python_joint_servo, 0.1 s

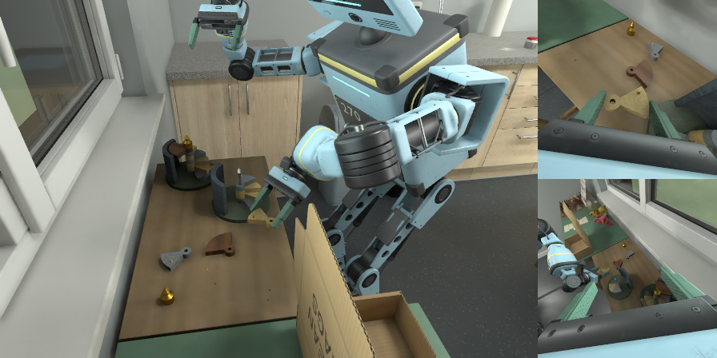R joints 98 45 -17 115 -87 94 6, 488 -207 408, 46 67 -58, 82 -57 0, 110. L joints 123 23 -121 128 -145 98 132, 483 135 60, 74 23 -63, 30 -95 0, 72. Torso joints 390. Base. Camera 752 765 639, -34 -76 -56, -91 41 0
right.servo_j([1.706, 0.783, -0.302, 2.001, -1.512, 1.639, 0.111])
right.gripper.move(0.110)
left.servo_j([2.145, 0.393, -2.113, 2.232, -2.534, 1.702, 2.303])
left.gripper.move(0.072)
torso.move(0.390)
base.move(0.000, 0.000, 0.000)

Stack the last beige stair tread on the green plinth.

right.servo_j([1.705, 0.783, -0.301, 2.001, -1.512, 1.638, 0.111])
left.servo_j([2.210, 0.350, -2.069, 2.304, -2.503, 1.679, 2.243])
left.gripper.move(0.062)
